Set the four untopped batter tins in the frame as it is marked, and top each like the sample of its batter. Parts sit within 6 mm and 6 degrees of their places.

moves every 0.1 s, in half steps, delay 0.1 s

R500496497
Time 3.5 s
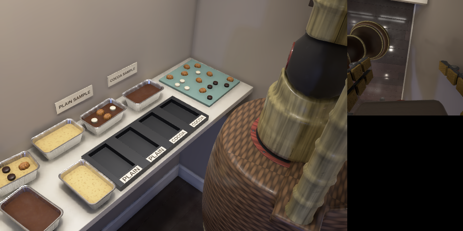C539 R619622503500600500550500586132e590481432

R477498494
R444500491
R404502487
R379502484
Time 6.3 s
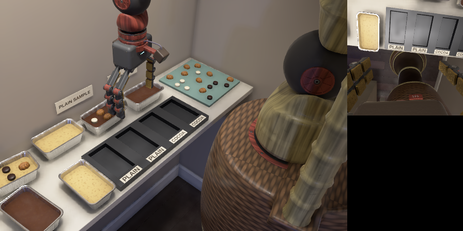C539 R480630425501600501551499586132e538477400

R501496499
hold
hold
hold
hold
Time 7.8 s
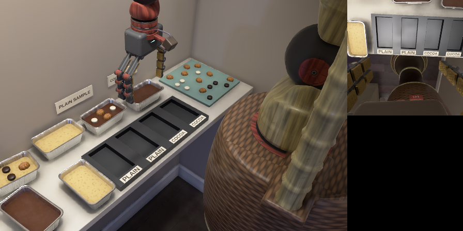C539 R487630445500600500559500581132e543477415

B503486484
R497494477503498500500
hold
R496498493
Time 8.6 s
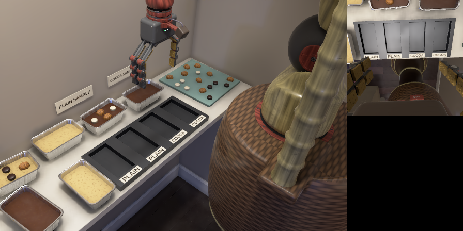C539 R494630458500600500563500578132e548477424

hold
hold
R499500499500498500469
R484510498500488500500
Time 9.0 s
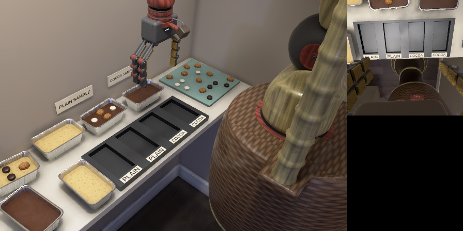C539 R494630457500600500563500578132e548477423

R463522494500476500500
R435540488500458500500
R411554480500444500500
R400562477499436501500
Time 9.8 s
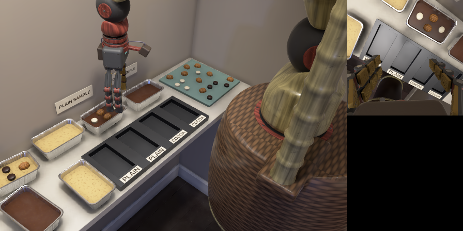C539 R464649451502600500504500600101e519493428

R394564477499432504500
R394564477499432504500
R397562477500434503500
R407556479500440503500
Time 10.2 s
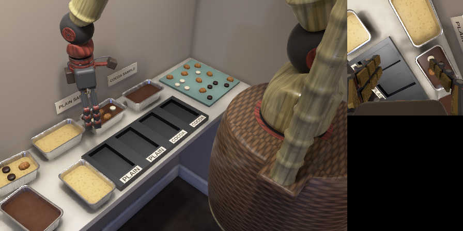C539 R442663446501600500456501590101e501509428

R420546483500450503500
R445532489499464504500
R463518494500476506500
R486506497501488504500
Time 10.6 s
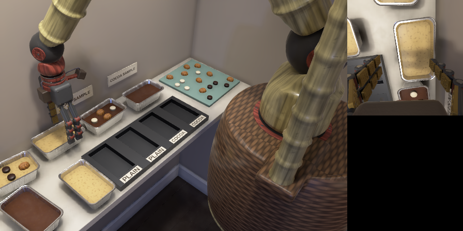C539 R424675442502600500427501568101e490523427

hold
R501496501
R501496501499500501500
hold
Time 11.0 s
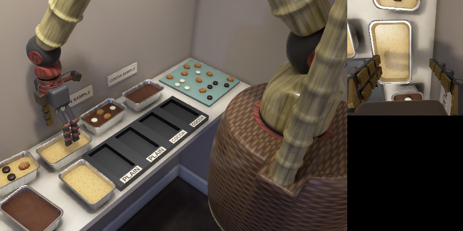C539 R422676442500600500423500564101e488525426

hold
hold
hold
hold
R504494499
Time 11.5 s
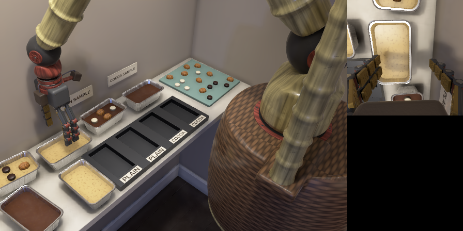C539 R422676442500600500423500564101e488525426

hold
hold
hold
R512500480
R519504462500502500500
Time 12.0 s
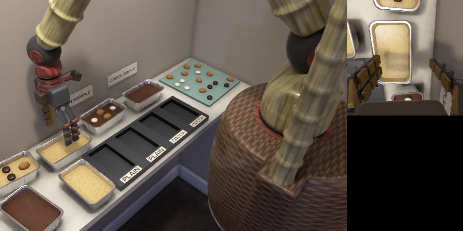C539 R422676442500600500423500564101e489525426

R520512458501504499500
R515520469
R509532486
R504540499
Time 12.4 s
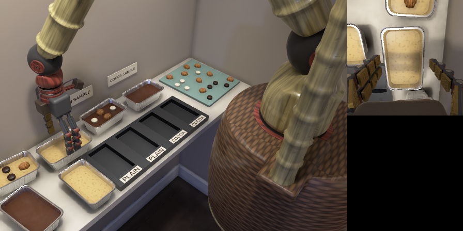C539 R425679434501600501424500565101e488525422

R504538501
R503526500
R501512499
R504504499
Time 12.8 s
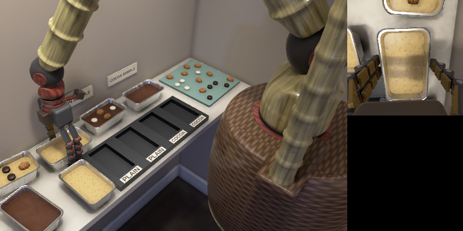C539 R425687434501600500424501565101e485531423

hold
hold
hold
R501498501
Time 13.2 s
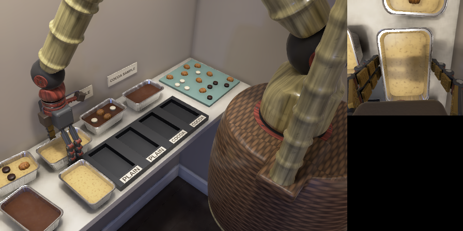C539 R425688434501600500424500565101e485532423

R501498501500500500484
R501496501
hold
hold
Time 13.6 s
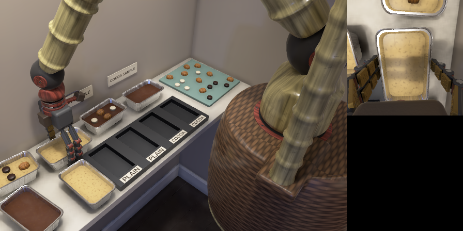C539 R425688434501600500424500565101e485532423

hold
hold
hold
hold
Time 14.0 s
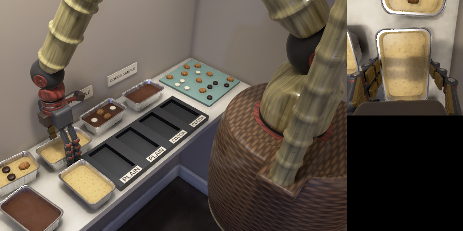C539 R425688434501600500424500565085e485532423

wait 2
R503484500
R503468500
R503438500
R507416502500502503500
R520416506500514503500
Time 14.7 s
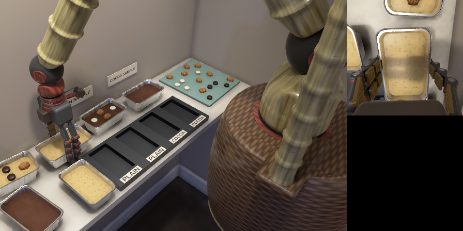C539 R425683434501600500424500565085e487528422

R539438512500530500500
R552464516499542499500
R558484519499548499500
R563494519499550499500
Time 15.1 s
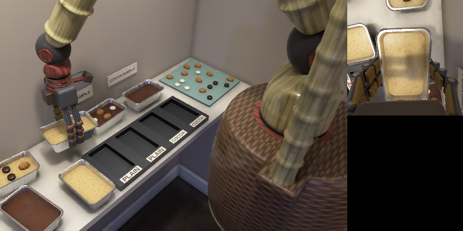C539 R432670436499600500438499578085e495516423

R563494519500552500500
R566494519500552500500
R566494519500552500500
R565494521500552500500
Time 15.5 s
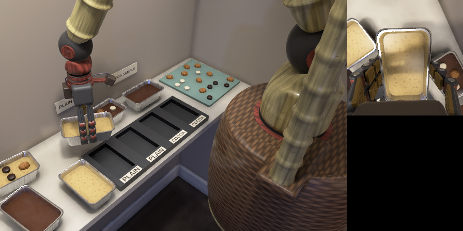C539 R445670440499600500471500596085e500511426

R565496521499552499500
R565498521499550499500
R563502519501550499500
R563506519501552499500
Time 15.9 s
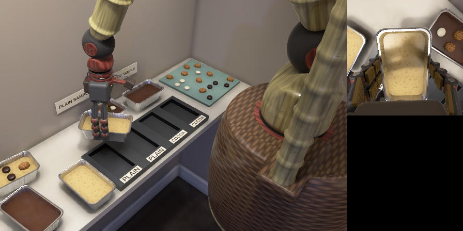C539 R458670445499600499509501600085e506508429

R562512518500552500500
R566522519499550499500
R563530519500548500500
R555530516500540500500
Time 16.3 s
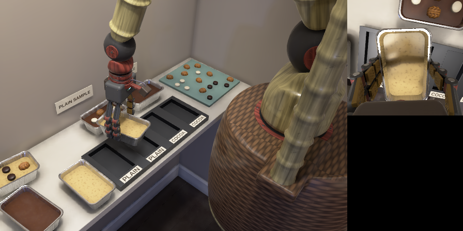C539 R470673449499600500545500589085e510507433

R538522510500528500500
R520508506
R508500500501504499500
hold
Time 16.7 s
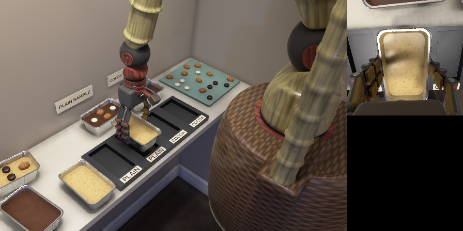C539 R479679451500600500563501577085e510510437

hold
hold
R503502503
R504512504
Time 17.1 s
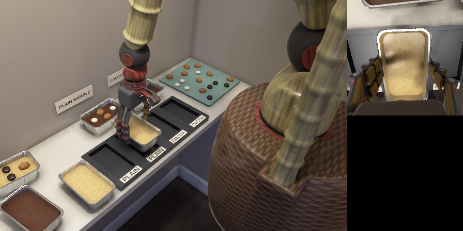C539 R479679451500600500564500577085e510510436

R503520503
R501520501499498501500
R503518500
R506514500500500500500
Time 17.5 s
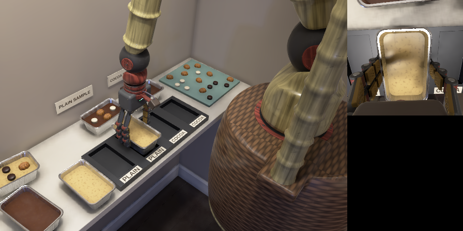C539 R478683452500600500563500578085e508514438

R504510499
R501506499
hold
hold
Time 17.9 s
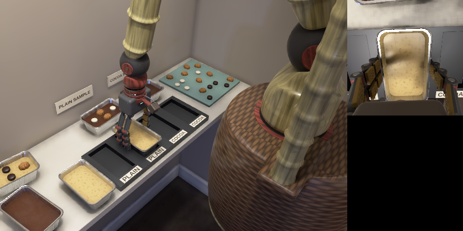C539 R478687451500600500563500578085e506517439

hold
R504498501
R504498501500500500515
hold
hold
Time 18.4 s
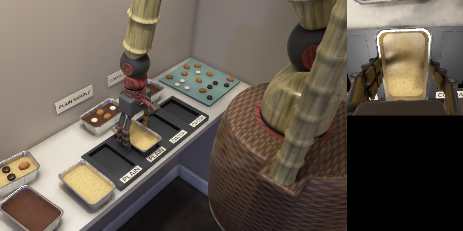C539 R479687451500600500563500578085e506517439

hold
hold
hold
hold
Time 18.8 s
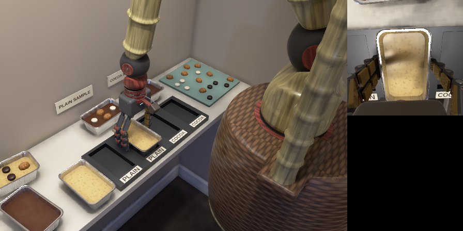C539 R479687451500600500563500578100e506517439

hold
R503484500
R503470500
R501454501
R501444496500500500504
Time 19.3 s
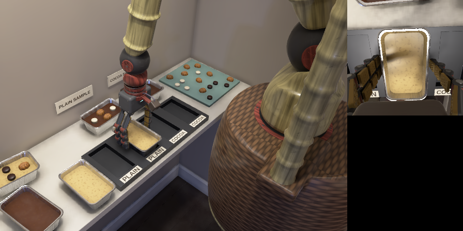C539 R479683452500600500563500578100e508515438

R488448476
R472462449
R456480420
R445490403
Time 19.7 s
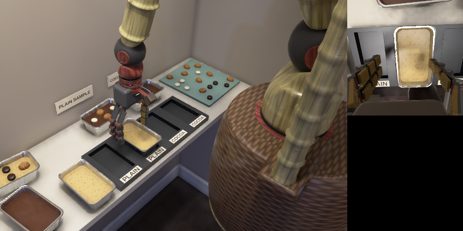C539 R475674444500600500563500578101e510507432

R441498393
R442500395499502501500
R445500397
R448500400
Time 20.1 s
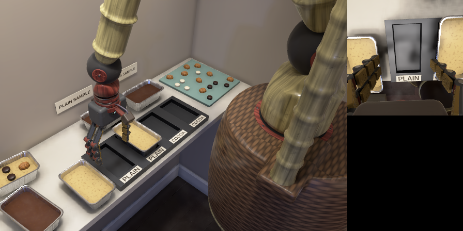C539 R462674423500600501564499577104e504508418

R453502412
R459504426
R468502444
R479500462
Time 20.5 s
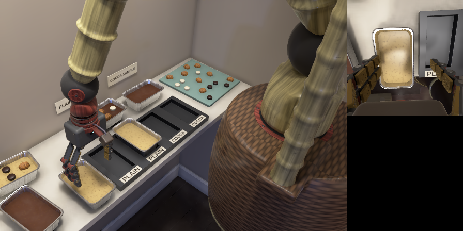C539 R452676405500600501564499577104e499511406

R492498480
hold
hold
hold
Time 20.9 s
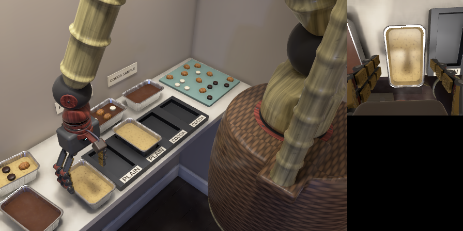C539 R450676401500600501564500577104e498513402

hold
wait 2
R501498501
hold
hold
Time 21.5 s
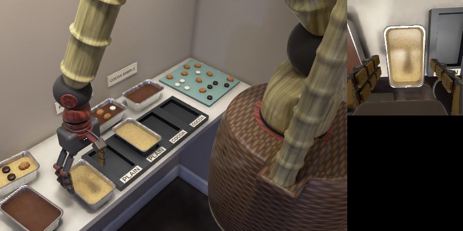C539 R449676401500600500564500577104e498513403

hold
R504510501
R504524501
R504536501
R501540501
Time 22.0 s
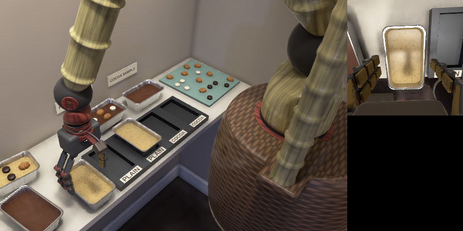C539 R450679402500600500564500577104e496515403

R503536500
R506528500
R503514500
R503504500
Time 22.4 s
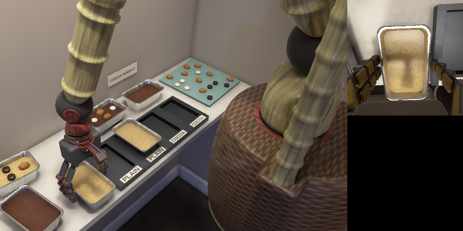C539 R450687402500600500564500577104e493521403

hold
hold
R503496500500500500481
hold
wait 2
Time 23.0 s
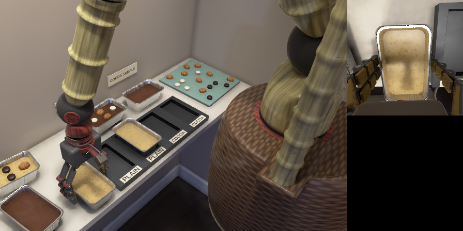C539 R450688402500600500564500577104e492522403

hold
hold
hold
hold
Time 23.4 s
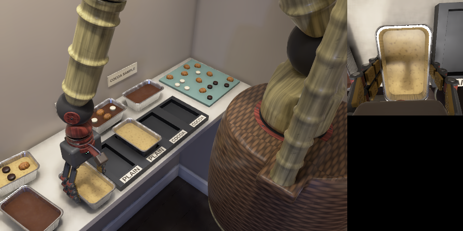C539 R450688402500600500564500577085e492522403

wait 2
R504484501
R506470503
R510450516
R517442534
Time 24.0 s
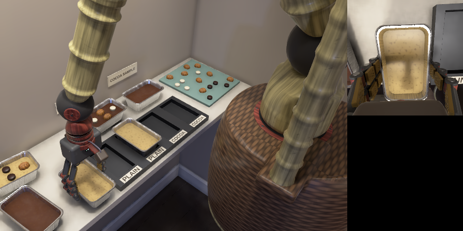C539 R450684402500600500564500577085e494520403

R530456565
R543484590
R544500594
R537502584500500500500
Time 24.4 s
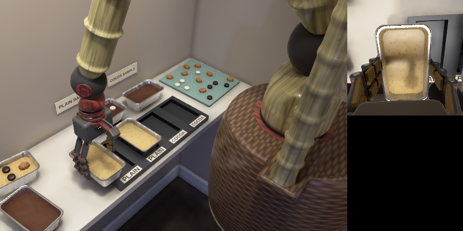C539 R457678417500600500564500577085e499513411

R527500563
R522498543
R514496520
hold
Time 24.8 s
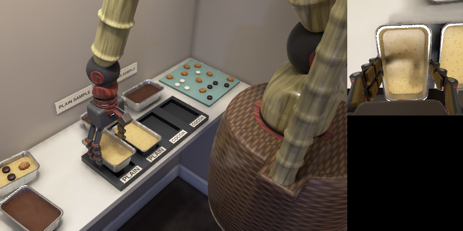C539 R461679429500600499564501577085e501512420

hold
hold
hold
R501504501
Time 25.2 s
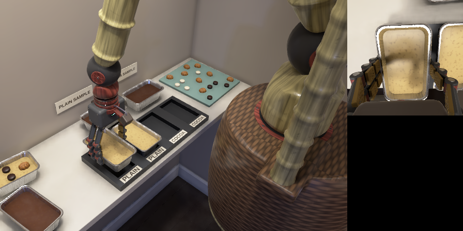C539 R462679429500600500564500577085e502512421

R504512501500498500500
R504518501
R503520500
R503518500
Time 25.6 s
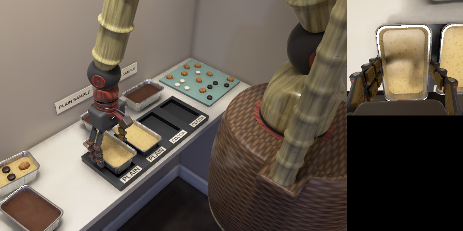C539 R462683429500600500563500578085e500515421

R503514500
R503508500
R504506499
hold
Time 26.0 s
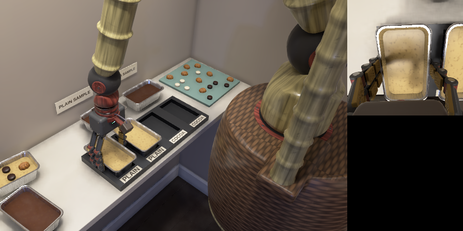C539 R462687429500600500563500578085e498518422

R503500500
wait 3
R503496500500500500512
hold
hold
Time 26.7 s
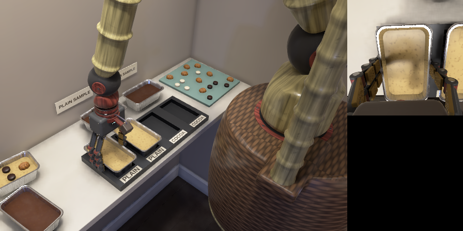C539 R462687429500600500563500578085e498519422

hold
hold
hold
hold
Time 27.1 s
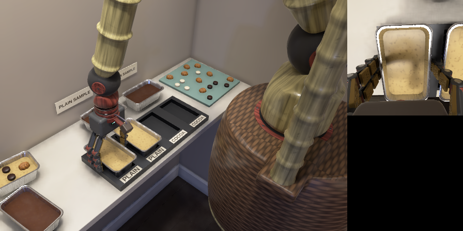C539 R462687429500600500563500578097e498519422

hold
R503486500
R503472500
R503454500
R503440497500500500507
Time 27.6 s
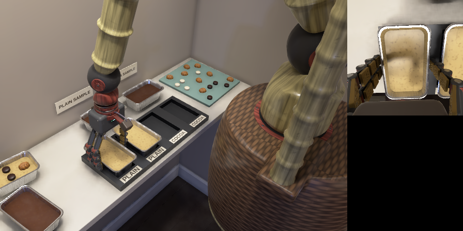C539 R462684429500600500563500578097e499517421

R492428489
R479430473
R457458444500498500500
R436490417499496499500
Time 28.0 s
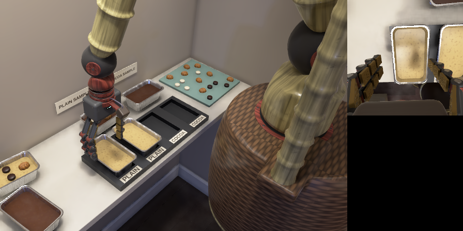C539 R459670425500600500563500578097e505507418

R425510406499494499500
R422512406500494500500
R425512406499494501500
R428510406499494501500
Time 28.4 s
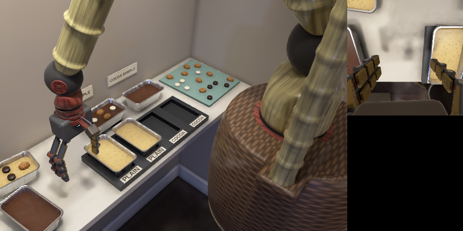C539 R442672405501600501560499580104e498511407

R429510407499494501500
R433510411
R442508423497496503500
R450506437497496503500
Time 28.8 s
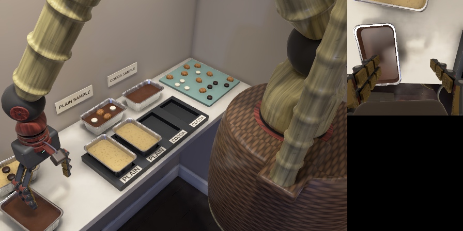C539 R427675386501600501557499582104e490520395

R465504456
R478500471499498501500
R492498486
hold
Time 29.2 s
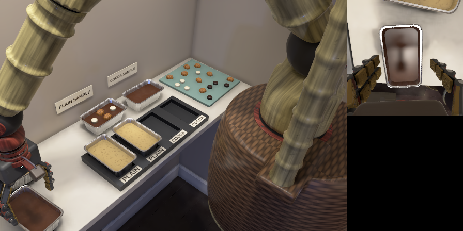C539 R420677378501600500555499583104e487525389

hold
hold
hold
R501506499
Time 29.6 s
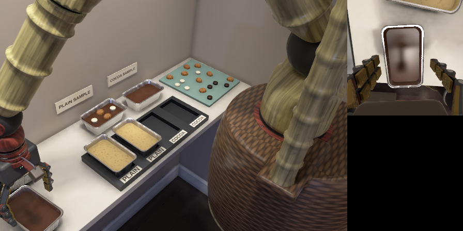C539 R420677377500600500555500584104e487525389

R499518499
R501532499
R501538499
R503536500
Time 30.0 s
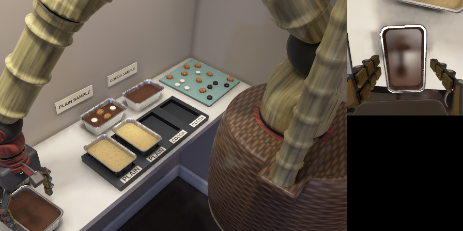C539 R420682377501600500555500584104e485529389

R504528501
R504514501
R503504500
hold
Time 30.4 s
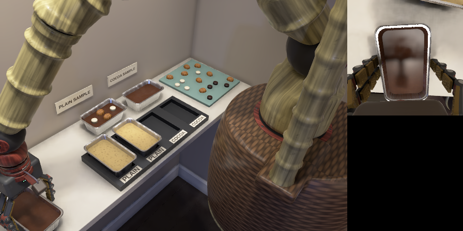C539 R420688377500600500555500584104e483534388

hold
hold
R503498500
R503498500500498500481
hold
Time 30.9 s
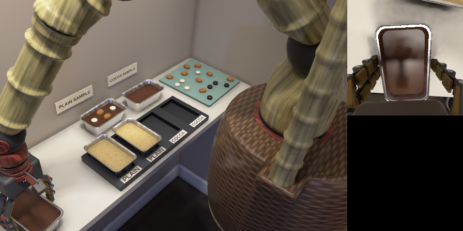C539 R419688377500600500555500584104e483534388

hold
hold
hold
hold
